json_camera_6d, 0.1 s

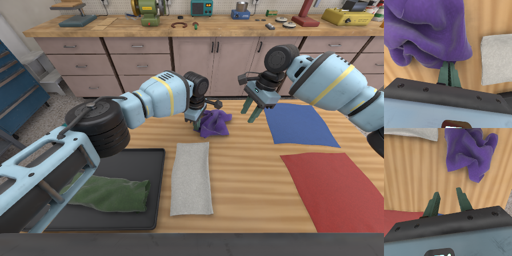R 210 -48 556, -19 69 69, -29 -71 64, 40. L 21 -5 648, 5 68 74, -43 68 -59, 3. Base. Head 0 49. Camera 1357, 0 -66 -75
{"right": {"position": [0.210, -0.048, 0.556], "rotation": [-0.939, 0.081, -0.335, -0.289, -0.715, 0.637], "gripper": 0.040}, "left": {"position": [0.021, -0.005, 0.648], "rotation": [0.900, 0.286, -0.328, -0.432, 0.680, -0.593], "gripper": 0.003}, "base": [0.000, 0.000, 0.000], "head": [-0.001, 0.849]}

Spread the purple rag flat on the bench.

{"right": {"position": [0.210, -0.049, 0.556], "rotation": [-0.939, 0.081, -0.335, -0.289, -0.715, 0.637], "gripper": 0.040}, "left": {"position": [0.022, -0.005, 0.652], "rotation": [0.900, 0.286, -0.329, -0.433, 0.680, -0.592], "gripper": 0.006}, "base": [0.000, 0.000, 0.000], "head": [-0.001, 0.849]}
